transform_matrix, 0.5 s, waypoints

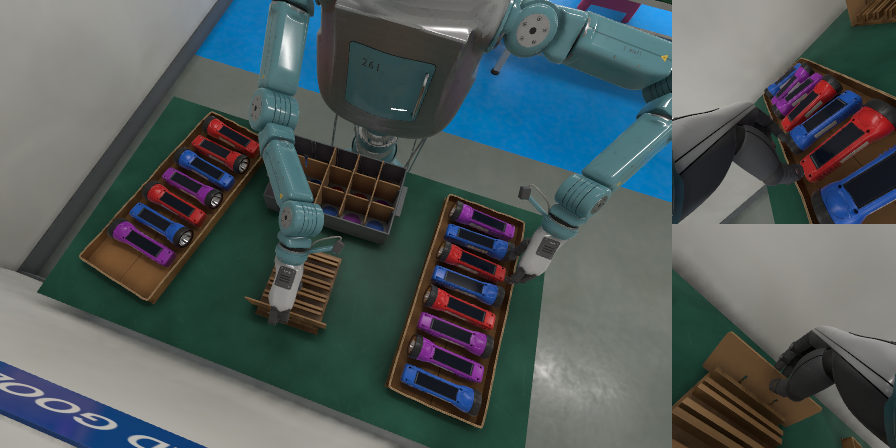R 701 -42 878, 28 -1 -96, 96 1 28, 14, tips 15 32 124, 21 61 125, 4 61 125. L 434 420 884, 0 -1 -100, -100 3 0, 27, tips 15 -18 124, 15 -76 125, 6 -44 74. Base. Camera 776 65 1642, -37 -8 -93, -33 94 5
right matrix: -0.011 0.961 0.276 0.701 1.000 0.013 -0.007 -0.042 -0.010 0.276 -0.961 0.878; gripper: 0.014; thumb: 0.015 0.032 0.124; index: 0.021 0.061 0.125; middle: 0.004 0.061 0.125
left matrix: -0.034 -0.999 0.001 0.434 -0.999 0.034 -0.010 0.420 0.010 -0.002 -1.000 0.884; gripper: 0.027; thumb: 0.015 -0.018 0.124; index: 0.015 -0.076 0.125; middle: 0.006 -0.044 0.074
base: 0.000 0.000 0.000

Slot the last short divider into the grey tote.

right matrix: -0.020 0.960 0.278 0.701 1.000 0.018 0.009 -0.042 0.003 0.278 -0.961 0.874; gripper: 0.011; thumb: 0.015 0.035 0.124; index: 0.021 0.059 0.125; middle: 0.004 0.058 0.125
left matrix: -0.034 -0.999 0.002 0.435 -0.999 0.034 -0.010 0.420 0.009 -0.002 -1.000 0.885
base: 0.000 0.000 0.001
